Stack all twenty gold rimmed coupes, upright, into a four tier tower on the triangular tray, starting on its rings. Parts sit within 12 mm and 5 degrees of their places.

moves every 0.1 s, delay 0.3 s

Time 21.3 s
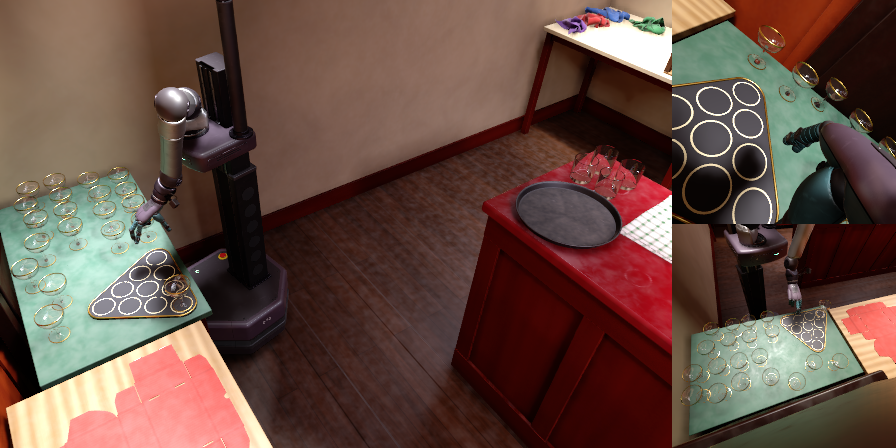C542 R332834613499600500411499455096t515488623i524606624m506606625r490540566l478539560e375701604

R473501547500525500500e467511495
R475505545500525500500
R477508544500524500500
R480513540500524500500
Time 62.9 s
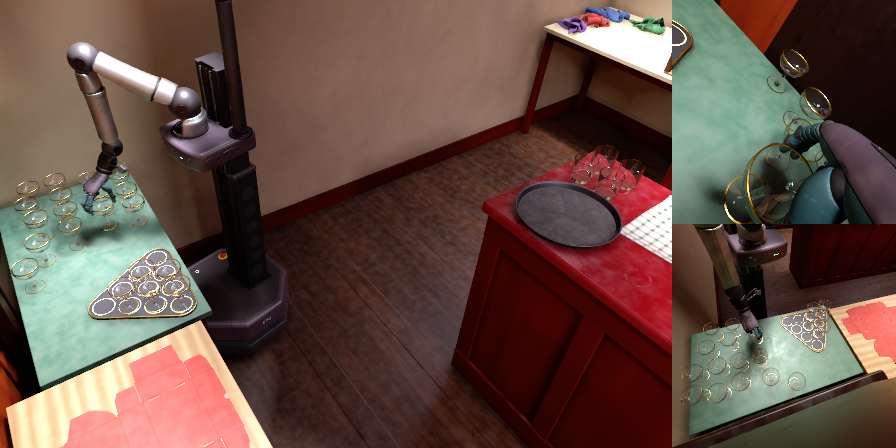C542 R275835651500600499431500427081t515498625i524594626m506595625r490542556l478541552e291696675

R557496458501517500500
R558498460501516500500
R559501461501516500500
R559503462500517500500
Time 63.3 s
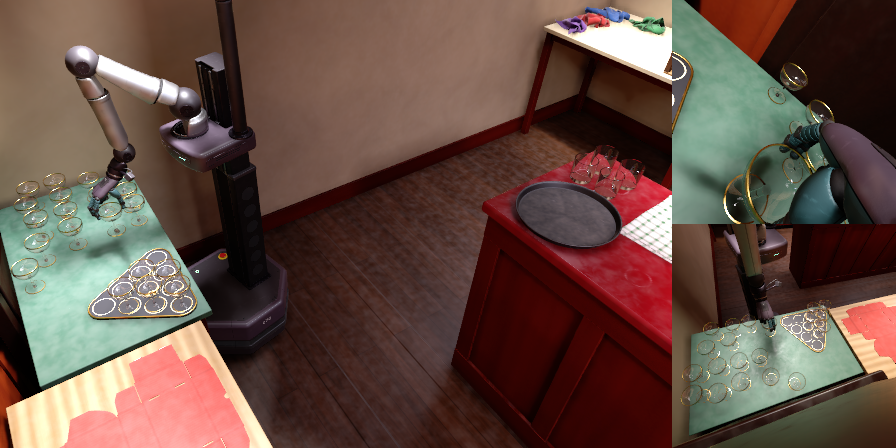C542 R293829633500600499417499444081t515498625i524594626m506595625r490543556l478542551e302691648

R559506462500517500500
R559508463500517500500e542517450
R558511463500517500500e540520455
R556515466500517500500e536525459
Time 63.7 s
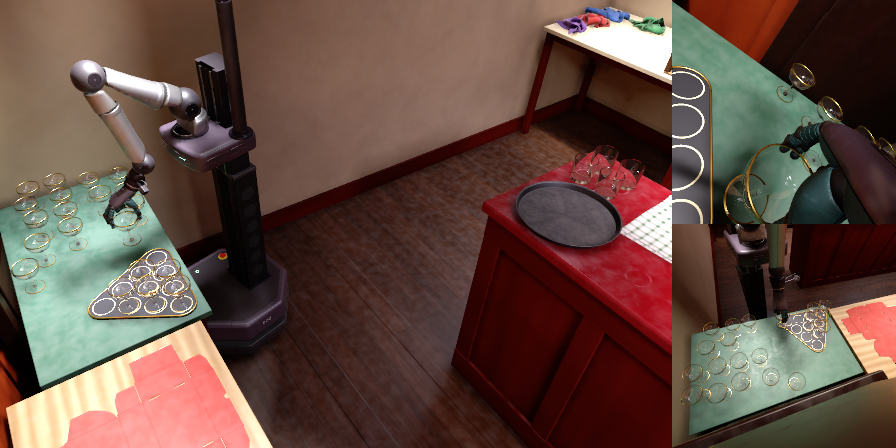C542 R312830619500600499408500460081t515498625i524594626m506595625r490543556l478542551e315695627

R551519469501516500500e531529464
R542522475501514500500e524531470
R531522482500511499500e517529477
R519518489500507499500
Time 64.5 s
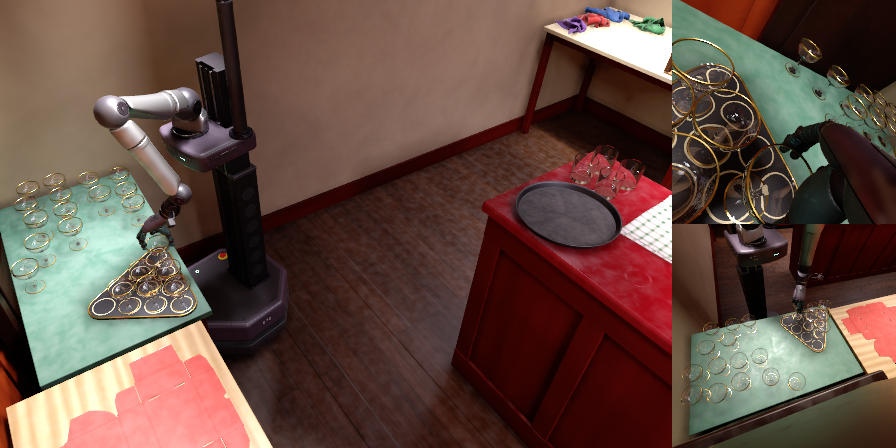C542 R341841601500600500401500490081t515498625i524594626m506595625r490543556l478542551e332710606

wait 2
R499499502
hold
R499499502
hold
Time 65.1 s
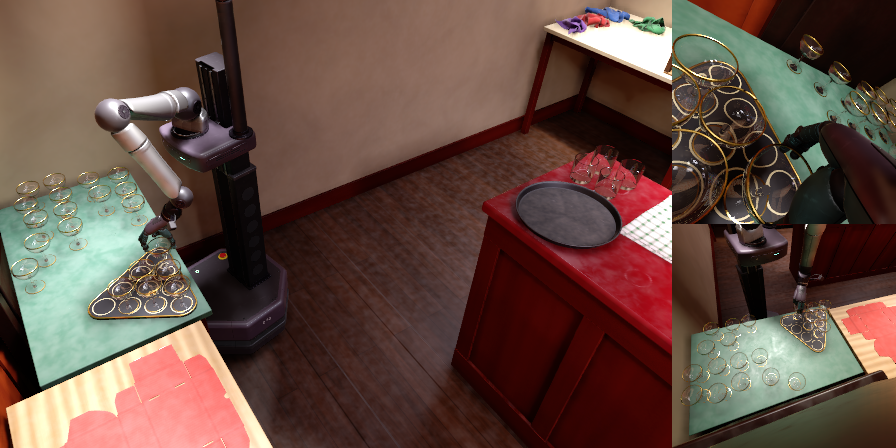C542 R341842600500600500400500490081t515498625i524594626m506595625r490543556l478542551e332710606

R499499501500501500500
hold
hold
R500504498499500500500
R501509495
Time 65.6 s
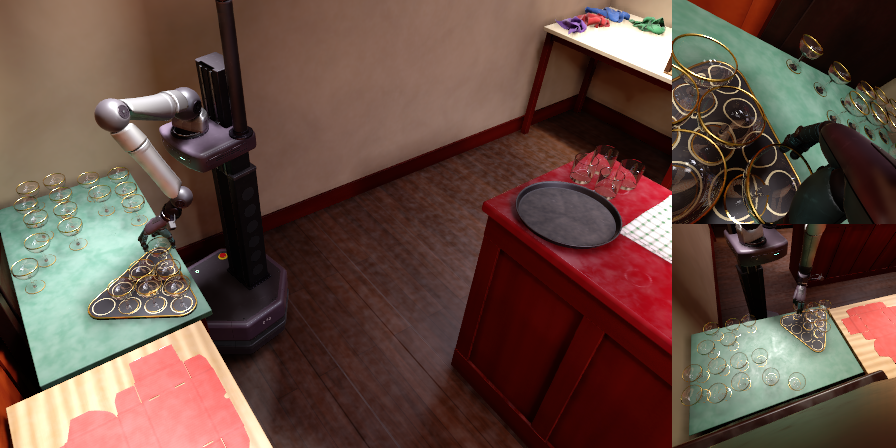C542 R341842601500600500400500490081t515498625i524594626m506595625r490543556l478542551e332710606

R501513494
R500512494
R500510496
R500508499
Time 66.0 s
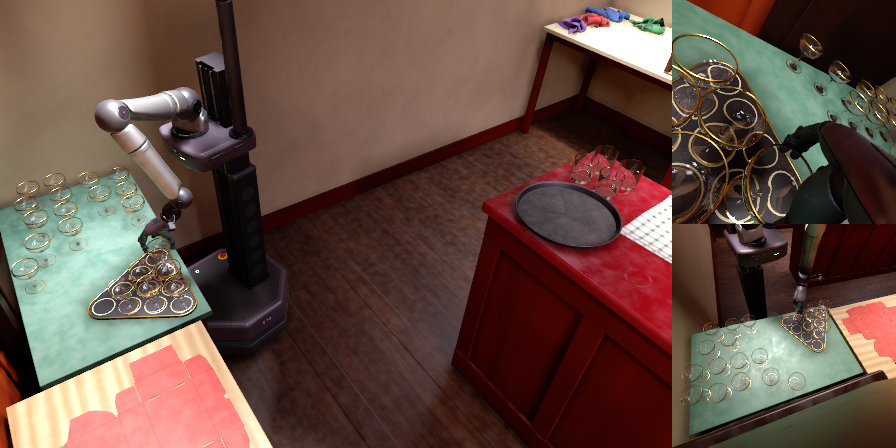C542 R341844599500600499400500491081t515498625i524594626m506595625r490543556l478542551e332713605

R500505501
hold
hold
hold
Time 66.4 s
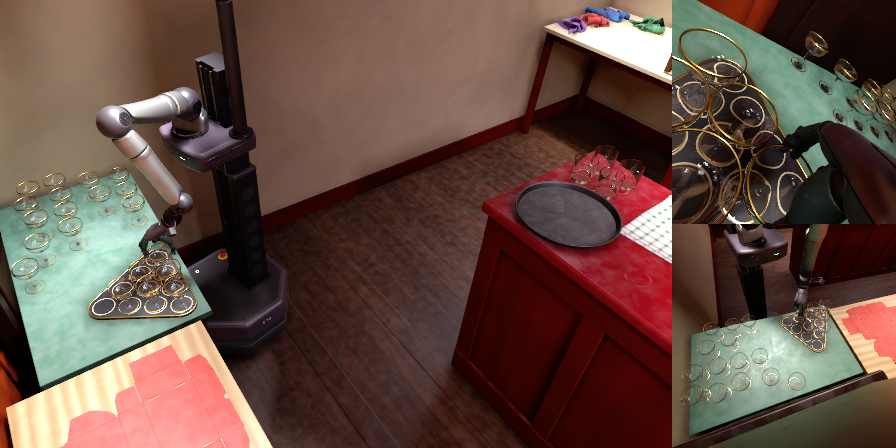C542 R341847598500600499400500491081t515498625i524594626m506595625r490543556l478542551e333716604

R500500501t500506500i500497500m500496500
Rt501500500i500499500m500499500
Rt500498500i500502500m500502500
R500499501t500497500i500505500m500505500
Rt500492499i500507500m500511500r500499502l500499501
Rt500492499i499506500r500497503l501497503
Ri499505499m500505500r500498506l501498505
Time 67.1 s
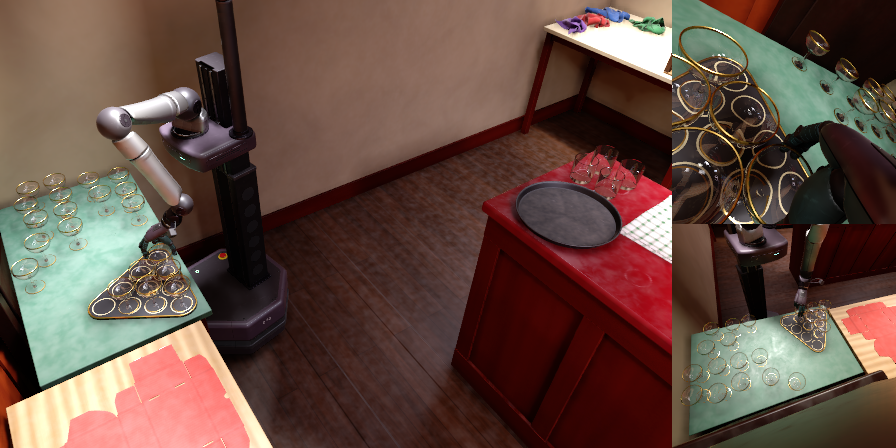C542 R341848598500600499400500491086t515496624i524596626m506597625r490543556l478542551e333716604

Rr500499504
Ri500503499r500500503l500500502
R500496502r500500502l500500502
R500491503r500500502
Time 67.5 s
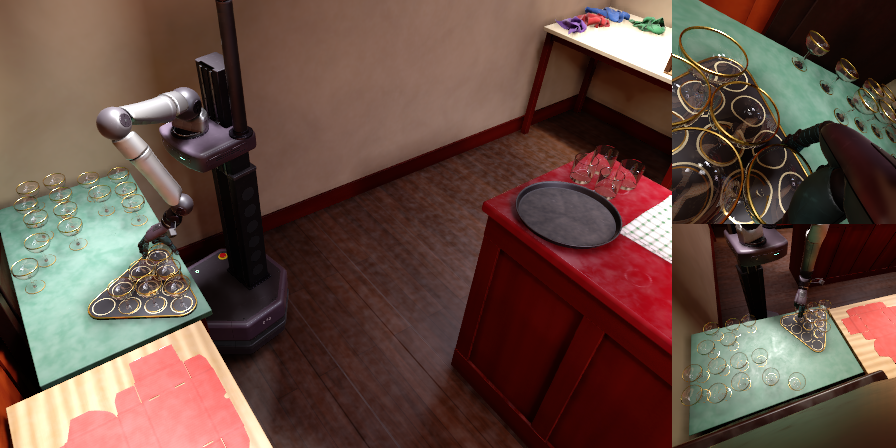C542 R341847598500600499400500491096t515488623i524604625m506606625r490540561l479539555e333716604

R498482507499498500500r500500502
R493471513499496500500r500500502l501500502
R483465521500495500500r500500502
R472466530500493500500l500500502
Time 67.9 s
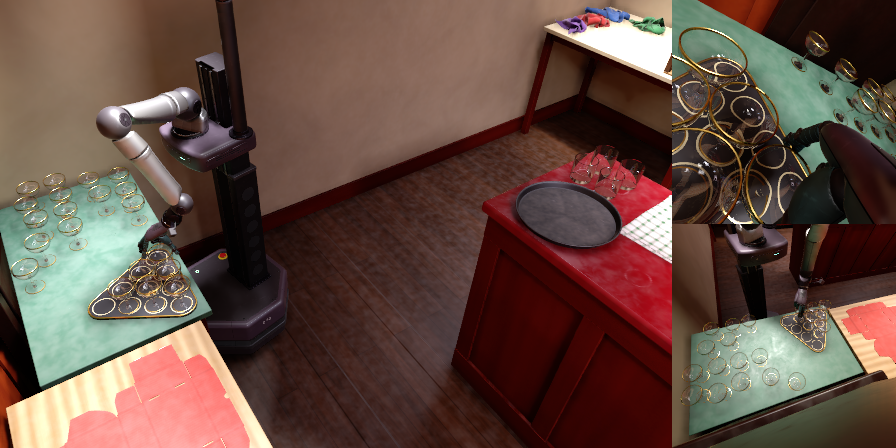C542 R341846598500600499400500491096t515487623i524606624m506607625r490540563l478539557e332714605

R461473538500492500500r500500501l500500501
R454480544500492500500e470475534
R449486548500492501500e465482535
R448491551500492500500e461488538
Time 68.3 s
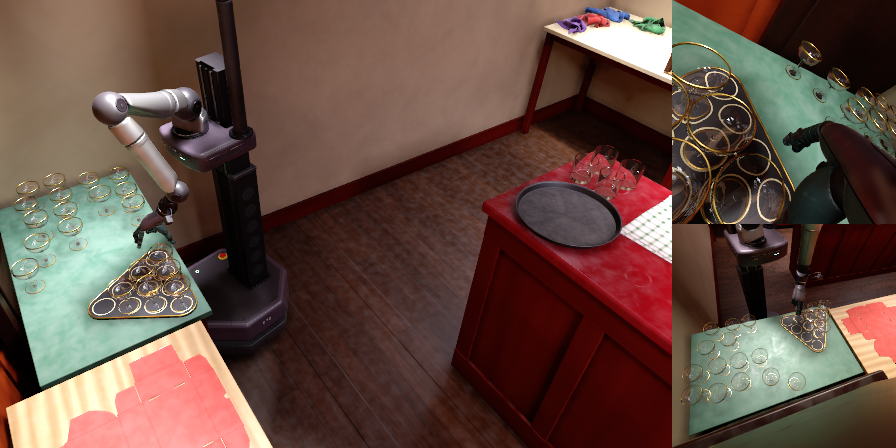C542 R335836605500600499401500484096t515487623i524606624m506607625r490540566l479539559e328702613

R448494554500492500500e458492541
R450496555500492500500e457495546
R452498558500492500500e457497551
R455499559500492500500e458499556
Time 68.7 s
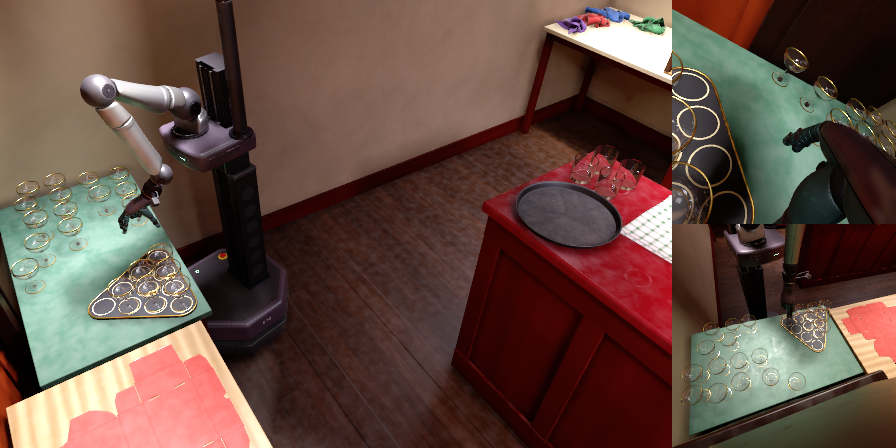C542 R318831620500600499403500475096t515488623i524606624m506607625r490540566l479539559e316696625

R459500562500492500500
R463502564500491501500
R471507565500491501500
R480511564500491500500
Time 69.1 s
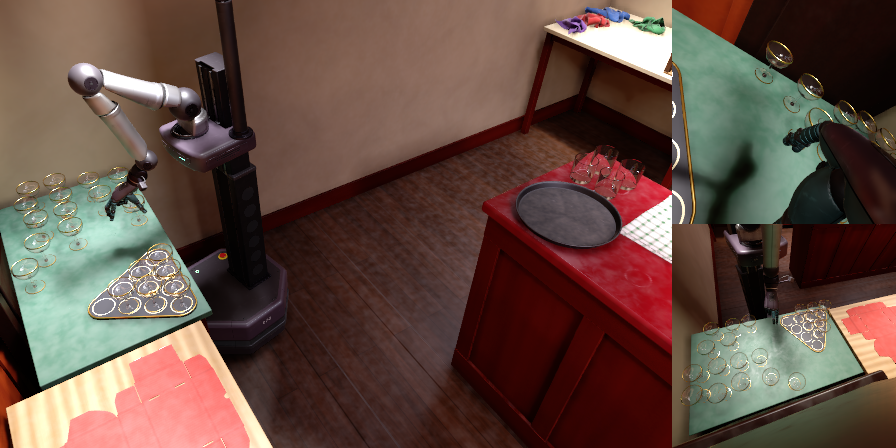C542 R302831638500600499406500467096t515488623i524606624m506607625r490540566l479539560e302696642

R492518560500492500500
R502524554500492500500
R509527543500493500500
R511525529500494500500
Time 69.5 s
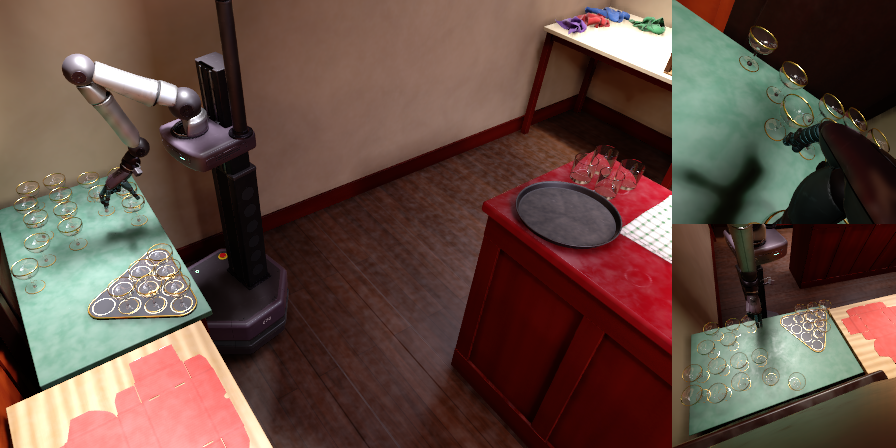C542 R293833657500600499409500459096t515488623i524606624m506607625r490540566l479539559e293698657

R510518516
R506510507
hold
hold
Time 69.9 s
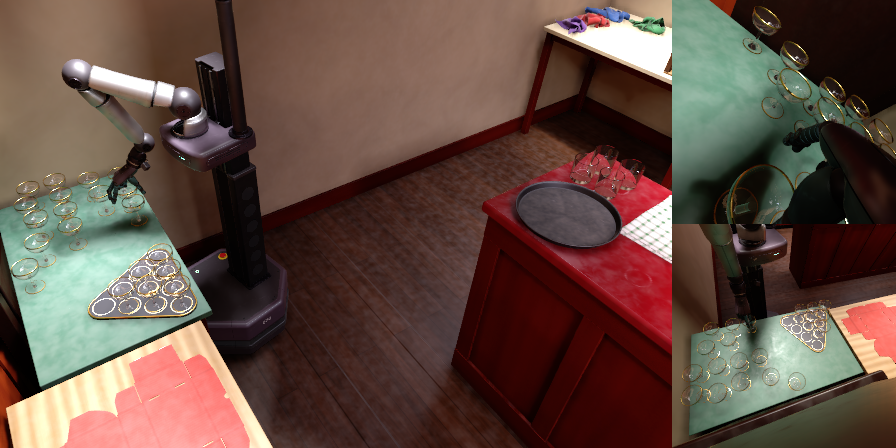C542 R294841673500600499413500451096t515488623i524606624m506607625r490540566l479539560e283712671

hold
hold
hold
R502500500
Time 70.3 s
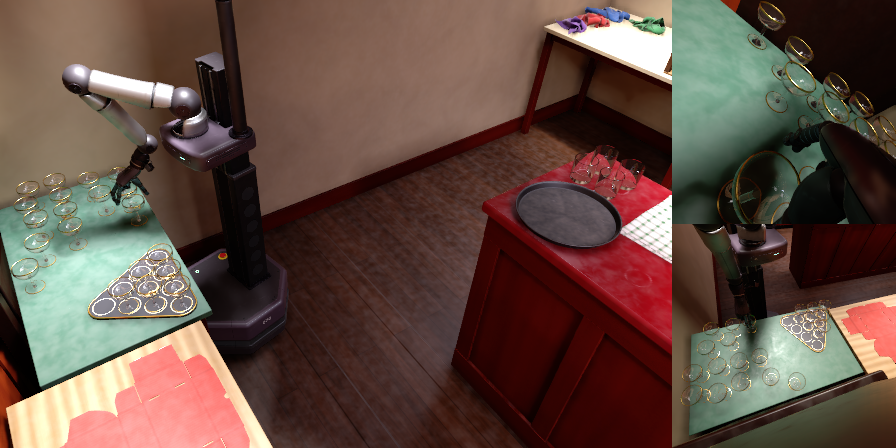C542 R295843674500600500413500450096t515488623i524606624m506607625r490540566l479539560e283714672

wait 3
R501511500t500505501i500495501m500494500
R501521499500499500500t500512501i500488501m500488500
R501522499t500508501i500488501m500488500
Rt500506500i500496500m500495500
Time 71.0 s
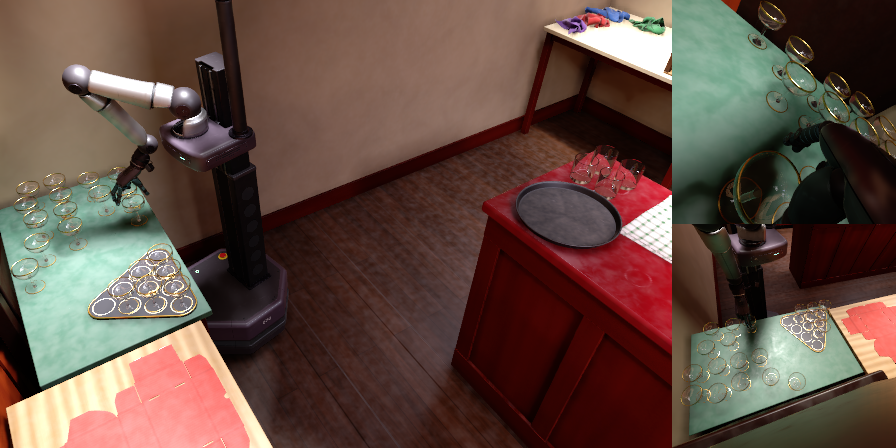C542 R295844674500600500413500450096t515489623i524604625m506605625r490540566l479539560e282715672

R501506500t500502500i500501500
Rt500507501i500499500m500499500r500500499l500500499
Rt500511501i500496500m500496500r500500497l501500497
Rt500513502i500495501m500494500
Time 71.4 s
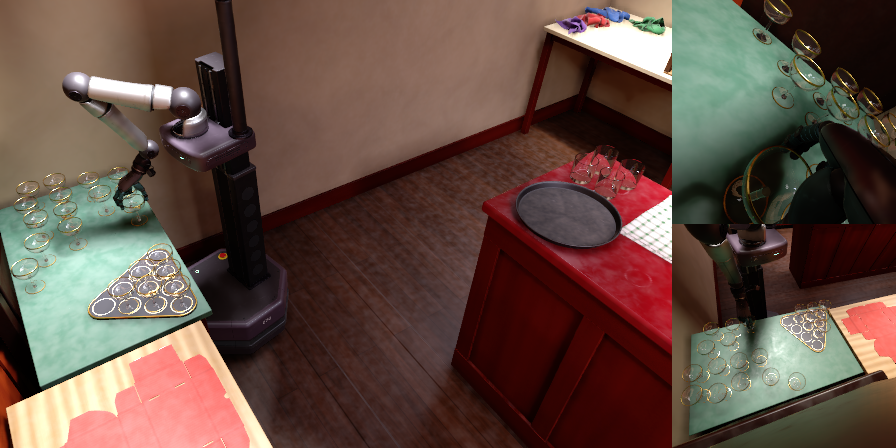C542 R295849673500600500414500449083t515497624i524595626m506596625r490540566l479539559e281721671

Rt500511501r500500497l501501497
Rt501512501i499493501m500492500r500500497
Rr500500497l500500498
Rr500500497l500500498
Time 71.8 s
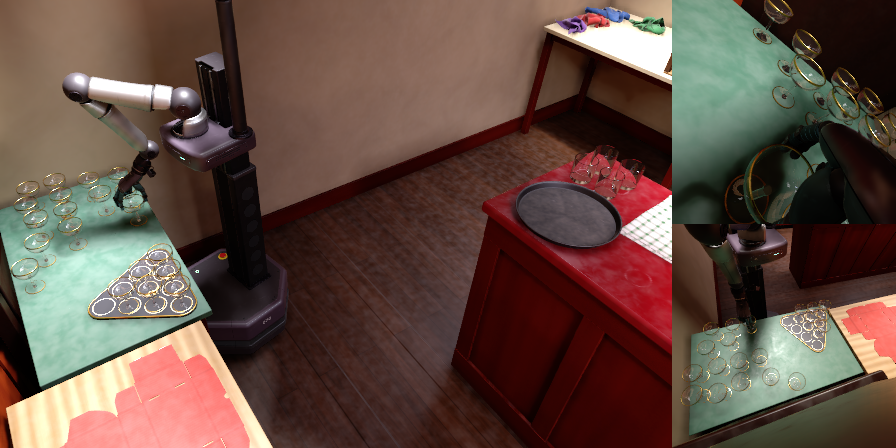C542 R295850673500600500414500449081t515500625i524595626m506596625r490540563l479539556e280721671

R501497500
R500492498r500501497l500501498
R499481492500498500500
R498469483500496500500
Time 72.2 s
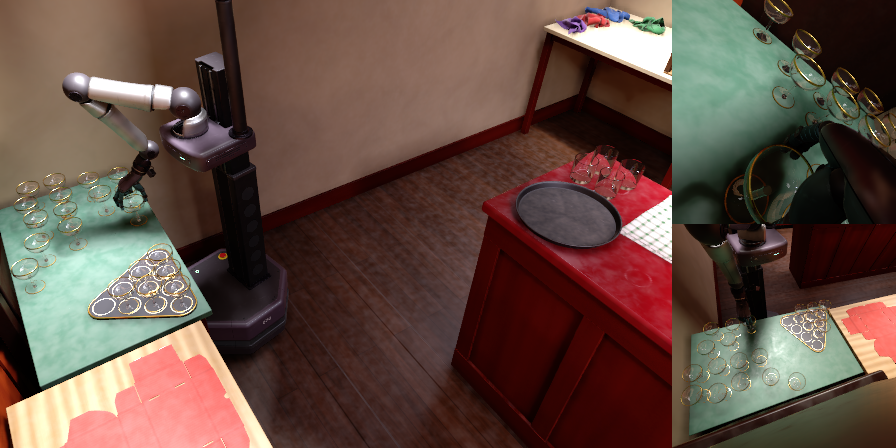C542 R295850673500600500414500449080t515499625i524594626m506595625r490540559l479540554e281721671

R498462472500495500500t500513501r499501499l500501499
R500461460500493500500
R502467450500493500500
R504474441500492500500r500501499l500500499
